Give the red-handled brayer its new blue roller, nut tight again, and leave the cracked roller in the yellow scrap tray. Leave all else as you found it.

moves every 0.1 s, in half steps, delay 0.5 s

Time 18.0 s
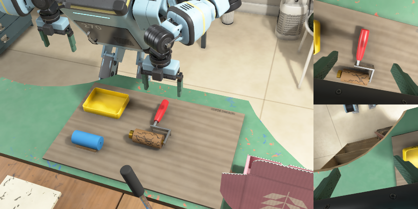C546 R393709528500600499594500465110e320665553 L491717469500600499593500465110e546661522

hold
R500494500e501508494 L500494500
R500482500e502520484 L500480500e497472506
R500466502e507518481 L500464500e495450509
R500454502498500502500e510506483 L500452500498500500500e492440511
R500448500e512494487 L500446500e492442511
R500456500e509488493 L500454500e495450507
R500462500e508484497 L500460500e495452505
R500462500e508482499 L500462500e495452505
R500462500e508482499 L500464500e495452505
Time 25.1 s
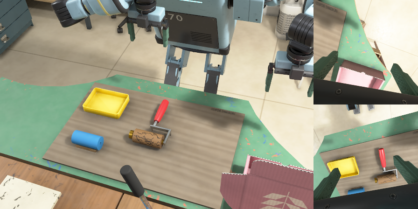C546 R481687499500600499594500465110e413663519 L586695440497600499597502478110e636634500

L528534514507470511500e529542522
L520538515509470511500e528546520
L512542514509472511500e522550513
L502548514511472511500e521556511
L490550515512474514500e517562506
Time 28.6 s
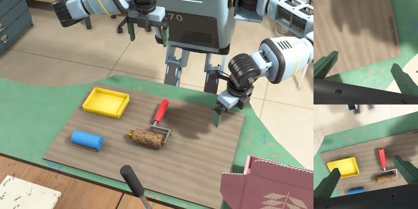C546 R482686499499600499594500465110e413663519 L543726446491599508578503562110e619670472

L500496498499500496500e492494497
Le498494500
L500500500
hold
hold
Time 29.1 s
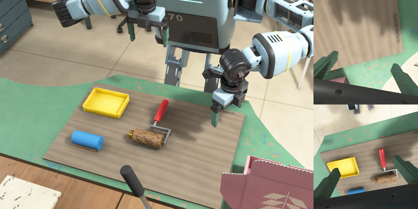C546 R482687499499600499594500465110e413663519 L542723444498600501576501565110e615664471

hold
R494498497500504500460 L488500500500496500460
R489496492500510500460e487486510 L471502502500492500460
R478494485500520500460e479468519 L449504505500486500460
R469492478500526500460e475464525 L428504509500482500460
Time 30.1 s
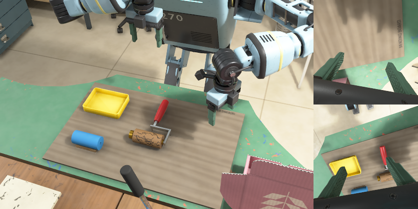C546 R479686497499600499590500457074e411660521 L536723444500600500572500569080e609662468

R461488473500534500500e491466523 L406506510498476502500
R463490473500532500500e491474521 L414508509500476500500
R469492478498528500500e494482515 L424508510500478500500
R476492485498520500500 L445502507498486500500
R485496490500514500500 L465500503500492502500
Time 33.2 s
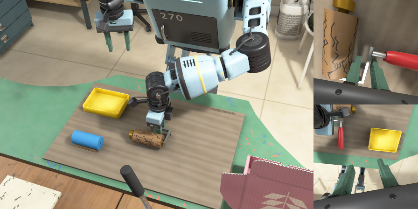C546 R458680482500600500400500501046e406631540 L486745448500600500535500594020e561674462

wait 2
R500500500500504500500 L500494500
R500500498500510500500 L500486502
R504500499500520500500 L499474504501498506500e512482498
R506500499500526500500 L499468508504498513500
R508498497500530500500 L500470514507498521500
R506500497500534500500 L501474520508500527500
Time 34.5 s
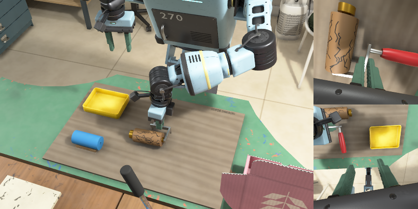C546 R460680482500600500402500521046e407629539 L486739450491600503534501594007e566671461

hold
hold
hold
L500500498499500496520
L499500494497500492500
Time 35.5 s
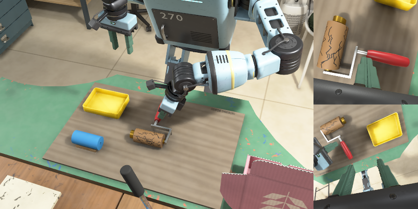C546 R461680481500600500413500550046e409627539 L487735456463592511533502594006e583676461

L498510484491500475500
L499524490494500481500
L499534494497500490500
L501540496e486512502
L500534498498500498500
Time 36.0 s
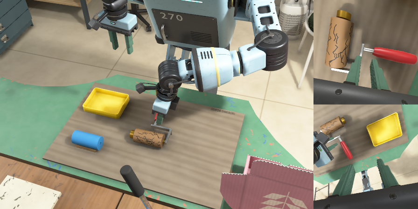C546 R461680481500600500413500550046e409627539 L487735452485599505534501594020e571671461

L500522500498500500500
L500514502
hold
hold
L500500500500500500480
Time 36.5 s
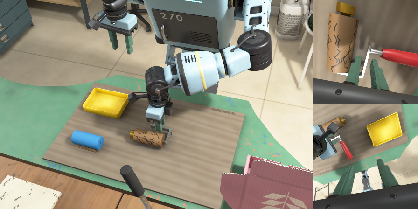C546 R461680481500600500413500550046e409627539 L486742450500600501534499594020e561672462

hold
hold
hold
hold
hold
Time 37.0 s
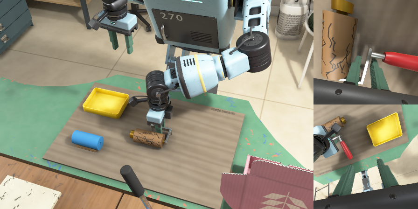C546 R461680481500600500413500550046e409627539 L486745450500600500534500594020e561674462

R500500500500504500500 L500492500
R502500498500510500500 L500486500
R504500499500516500500 L499476504503500506500
R506498499500524500500 L499468508504500515500
R506498499500528500500 L502466512505498521500
R506500497500530500500 L504470519508498527500
R506500497500532500500 L503476523512498532500
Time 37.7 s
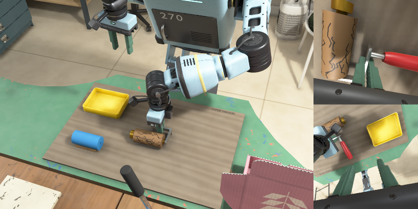C546 R461680481500600500414500551046e409627539 L487745450500600500534500594005e561673462

R506500497500532500500 L501478524512498534500
R506498497500530500500 L501478524511498536500
R506498497500530500500 L503478525511498536500e568518505
R506500497502530500500 L505478525511498536500
R506500499502532500500 L503476523509498536500
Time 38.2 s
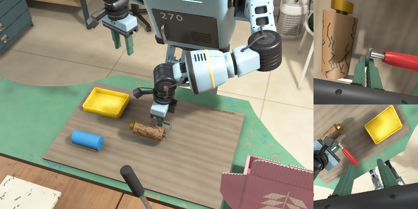C546 R462680480500600499428501569046e411626539 L487738453486599504533501594005e570673461

R508500497500532500500 L505476523510498534500
R508498497500530500500 L505474523512498534500
R513498494500530500500e508504489 L505476523511500536500
R522498489500530500500e512506483 L505476523511500536500
R530500484500532500500 L505476523512498534500
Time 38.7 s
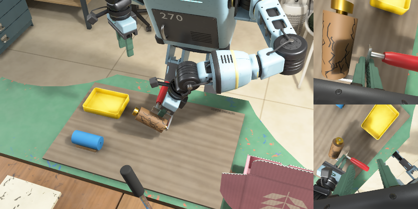C546 R464680479500600500451500587046e413624538 L487733459454588514532501595005e589678462

R539498481500532500500 L507474523512498534500
R543496479500530500500 L507474523509498536500
R543496479500530500500 L507474523509498536500
R543496479500530500500 L507474523512498534500
R543496479500530500500 L507474521512498534500
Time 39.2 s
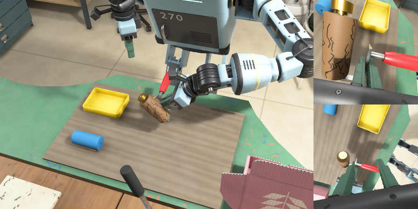C546 R468679478500600500480500598046e416623536 L489727466429567522530502595005e604687467

R543498477500532500500 L507476521512498534500
R543498477500532498500 L509476521510498534500
R539496481500528500500 L509476521510498532500
R535496482500524500500 L508478517508498529500
R526498487500518500500 L504484513505500521500e503538527
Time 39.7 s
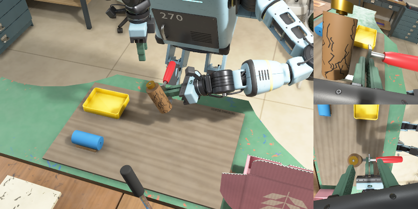C546 R479679472500600500510500600046e428621531 L490720472411538526528501596005e615697474

R517500492500512500500 L503490508504500513500e500520514
L501494504503500506500
hold
hold
hold
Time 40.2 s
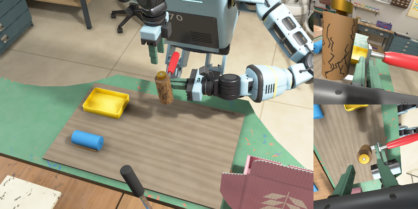C546 R490678466500600500537500593046e440621526 L493713478404507526526500596005e620713485

R502508500
R502516500500502500500
R502530500500504500500
R504542499500504500500
R504550499500504500500
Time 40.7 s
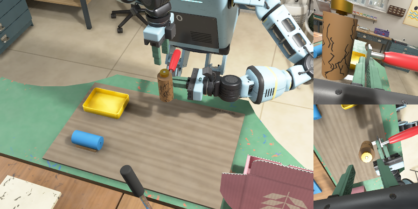C546 R493678465500600500542500591046e443621525 L493712479404500526526500596005e620715487

R504548501500506500500
R502540502
R500530500500502500500
R500520500
R500510500
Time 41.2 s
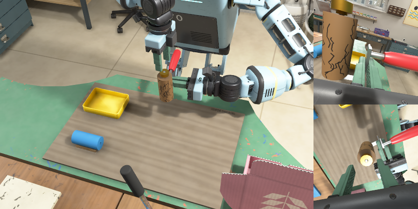C546 R493686465500600500544500590046e442623524 L493712479404500526526500596005e620715487

hold
hold
R500500500500500500460
R500500500500500500460
R500500500500500500461
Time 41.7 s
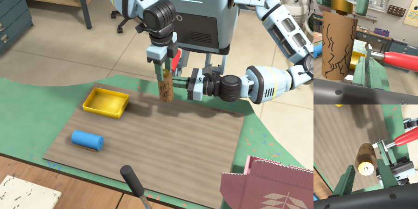C546 R494694465500600500546500589046e442626522 L493712479404500526526500596005e620715487

R500500500 L500498502
hold
hold
R500500500500454500500
R500500500500408500500
R498500500498392500500e485520490
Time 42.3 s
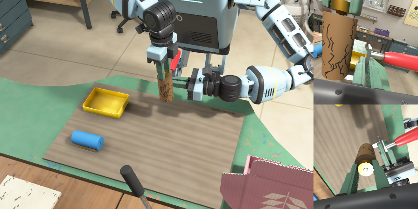C546 R494695465500600500547500589028e442626521 L493712479403500526526499596005e620715487

R498500500498390500500
R500500500500392500500
R500502500500392500500
R500500500498392500500
R498500502498392500500
R498502502500390500500
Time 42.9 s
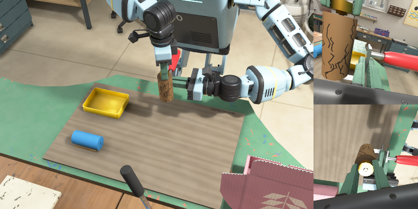C546 R494694465501600500483500599028e439629520 L493712479404500526526499596005e620715487

R498502502500390502500
R498502500500392502500e497518494
R498502500500392502500
R500502502500392500500
R500500502500390500500
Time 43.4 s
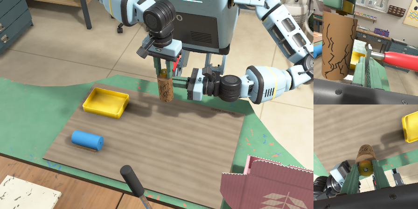C546 R494694465501600500406501535028e435637517 L493712479404500527527499596005e620715487

R498502500500390500500e499516494
R498502500500392502500
R498502500498392502500
R498504502500392500500
R498502502500392500500
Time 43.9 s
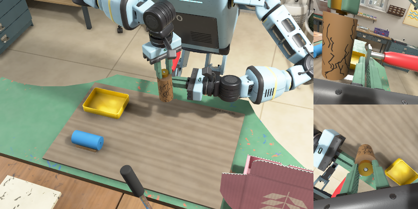C546 R494694465501600500423501437027e434643515 L493712479404501527527499596005e620715487

R498502500500392502500
R498502502500390502500e503508496
R500502502500390500500
R498500502500390502500
R498502502500392502500
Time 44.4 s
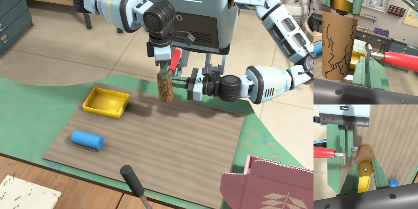C546 R494694465501600500515500401027e433648513 L493712479404501527527499596005e620715487

R498502500502392502500
R498502500502392502500
R498502502499390504500
R498502502499398504500
R498502502499438504500e504498499
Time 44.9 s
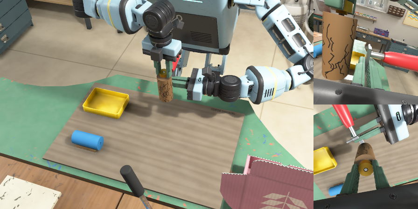C546 R494694465502600499593498464027e432651512 L493712479404500527527499596005e620715487

R498502500499478504500
hold
hold
R498502500499548504510
R498502500499594504509
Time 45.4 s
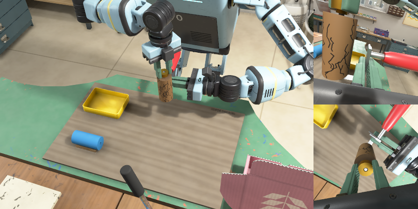C546 R494694465501600500582499557027e433655511 L493712479404500527527499596005e620716487

R500502500499608504500
R502500502500608502500
R502498500500608502500e501484504
R500498500500608500500
R500500500500608500500
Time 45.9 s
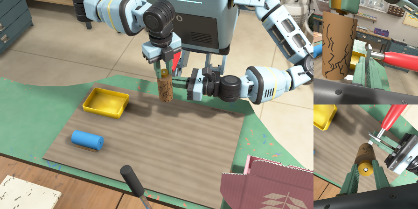C546 R494694465501600500592499539035e433654511 L493712479404500527527500596005e620716487

R500502500500608500500
R502498500500608500500e504480503
R500498502502608502500
R500500500500608500500
R500502500500608500500
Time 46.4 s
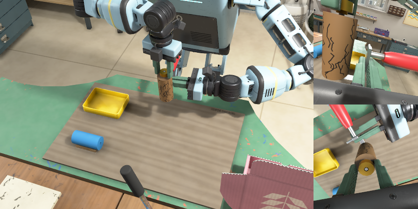C546 R494694465500600500581500441036e433651512 L493712479404500526526500596005e620715487

R500498500500608500500
R502498500500608502500e505478507
R500498500500608502500
R500500500500608500500
R500500500500606500500
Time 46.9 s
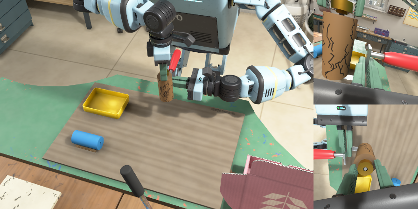C546 R494694465500600500490500400036e433647513 L493712479404500526526500596005e620715487

R500498500500606500500e507474509
R500500502500608500500
R502500502500608500500
R500498500502608500500
R500498500502608500500
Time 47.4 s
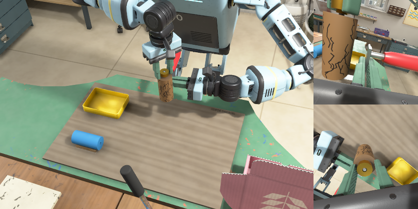C546 R494694465500600500409500458036e434642515 L493712479404500526526500596005e620715487

R502500500500608500500
R502500500500608502500
R500498500500608502500e517470512
R500498500500606500500
R500500500500606500500
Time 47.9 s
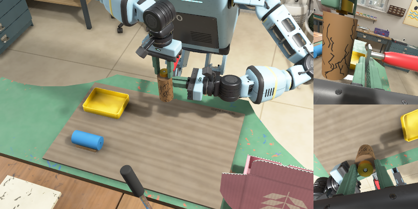C546 R494694465500600501417500556036e436636517 L493712479404500526526500596005e620715487

R500500500502592500464
R500498500500516500500
R502500500500434498500
R498500500500398500500
R498500500500390500500
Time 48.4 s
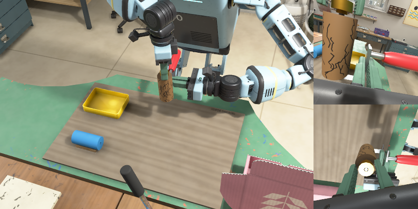C546 R494694465500600500505500600036e439629520 L493712479404500526526500596005e620715487

R498500502500392500500
R498502500500392500500e489522492
R498502500500392500500
R498502502500392500500
R498500502500390502500
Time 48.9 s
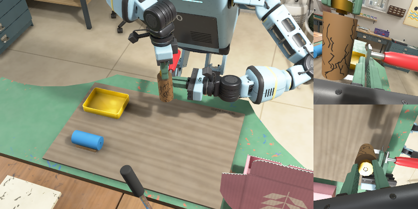C546 R494694465500600500478500598027e439630519 L493712479404500526526499596005e620715487

R498502502500390502500
R498502500500392502500e499518492
R498502500500392502500
R498502502500392502500
R498502502499390504500
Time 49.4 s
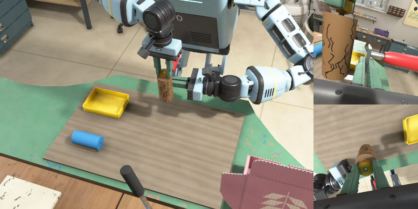C546 R494694465501600500405501530027e435637517 L493712479404500527527499596005e620716487

R498502500497390504500
R498502500498392502500e501510496
R498504500500392502500
R498502500498390502500
R498502500498392502500
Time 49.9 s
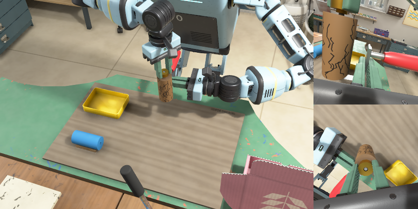C546 R494694465502600500426502433027e433643515 L493712479404500527527499596005e620716487

R498502502498392502500
R498502500498392502500
R500502500500390502500e502508498
R500502500500390502500
R500502502500392502500
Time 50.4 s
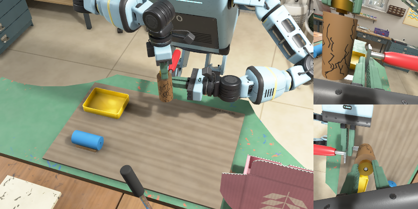C546 R494694465501600500521500402027e433648513 L493712479404501527527499596005e620716487

R498504502500392502500
R498502502500390502500
R498502502500390502500
R498502500499398504500
R498502500499438504500
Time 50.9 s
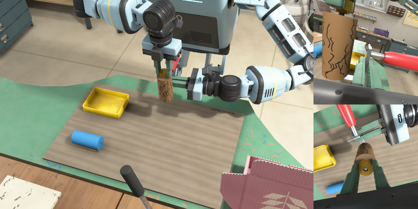C546 R494693465501600500595499469027e433651512 L493712479404500527527499596005e620715487

R498502500499480504500
hold
R498502502499500504500
R500500500500500500500
hold
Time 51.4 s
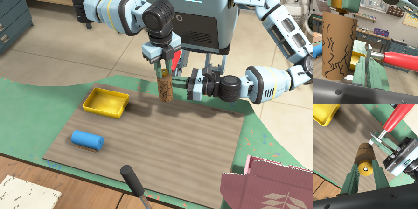C546 R494693465502600500579498561027e433655511 L493712479404500527527499596005e620716487

hold
hold
R500500500500500500500
hold
hold
hold
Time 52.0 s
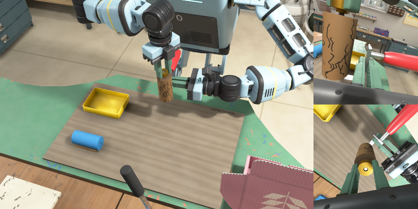C546 R494693465502600500577498564027e433656511 L493712479404501527527499596005e620715487

R500500500500508502510
R498500502499548506509e503468506
R498502502501588504500
R500500502500604502500
R500502500500608502500
R500498500500610500500e499482504
R502500500500608500500
R500498500500608500500
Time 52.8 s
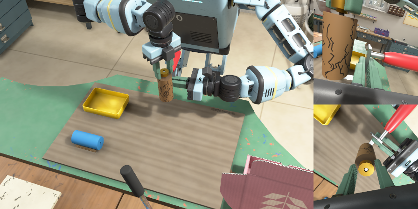C546 R494694465500600500586500551037e433653512 L493712479404500526526500596005e620715487

R502498500500608500500
R500500500500608502500
R500500500500610500500e503478506
R500500500500610500500
R500498502500608500500
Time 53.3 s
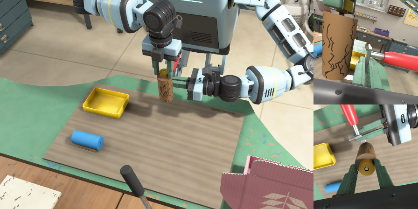C546 R494694465500600500588500453036e433648513 L493712479404500526526500596005e620715487

R502498500500604500500
R500500500502604500500
R500500500500606500500
R500500500500608502500
R500498500500608502500
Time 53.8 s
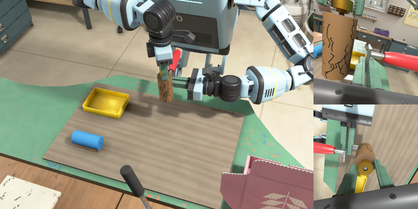C546 R494694465500600500504500400036e434644514 L493712479404500526526499596005e620716487

R500498500500608500500
R500500502500608500500
R500500500500608500500
R502500500500608500500
R500498500502610500500
